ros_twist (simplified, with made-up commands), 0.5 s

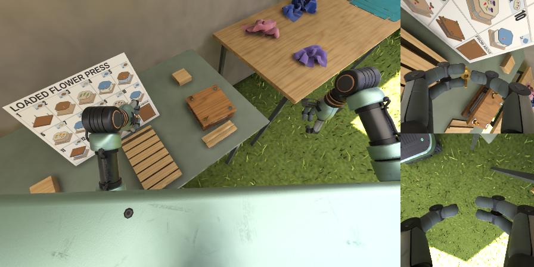R 430 -444 115, 0 0 -100, 97 -24 0, 24, tips 0 -22 129, 12 19 130, -12 20 131. L 475 239 137, 57 1 -82, 80 -25 55, 5, tips 0 13 129, 12 -10 130, -12 -9 130. Base. Camera 117 -4 682, 45 -1 -90, -3 -100 0

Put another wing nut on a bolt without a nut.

right_twist: {linear: {x: -0.001, y: -0.002, z: -0.001}, angular: {x: 0.00, y: 0.00, z: 0.00}}
right_gripper: {position: 0.024}
right_thumb: {thumb_x: 0.000, thumb_y: 0.000, thumb_z: 0.000}
right_index: {index_x: 0.000, index_y: 0.000, index_z: 0.000}
right_middle: {middle_x: 0.000, middle_y: 0.000, middle_z: 0.000}
left_twist: {linear: {x: 0.000, y: -0.002, z: 0.001}, angular: {x: 0.00, y: 0.00, z: 0.00}}
left_gripper: {position: 0.000}
left_thumb: {thumb_x: 0.000, thumb_y: 0.000, thumb_z: 0.000}
left_index: {index_x: 0.000, index_y: 0.000, index_z: 0.000}
left_middle: {middle_x: 0.000, middle_y: 0.000, middle_z: 0.000}
cmd_vel: {linear: {x: 0.011, y: -0.220}, angular: {z: -0.467}}
